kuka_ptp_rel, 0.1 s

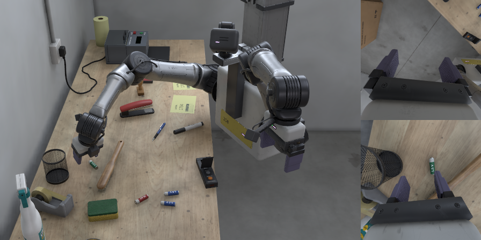R joints 115 5 -126 60 -70 90 125, 655 -117 83, 6 -39 -92, -99 -15 0, 57. L joints 153 -3 108 72 27 101 -71, 364 525 406, 0 0 -100, -11 -99 0, 94. Torso joints 200. Camera 1022 1184 1106, -42 -72 -56, -86 50 0

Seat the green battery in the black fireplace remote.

R: PTP_REL {A1 0.16, A2 0.66, A3 -0.13, A4 1.73, A5 -0.24, A6 -0.65, A7 0.74}
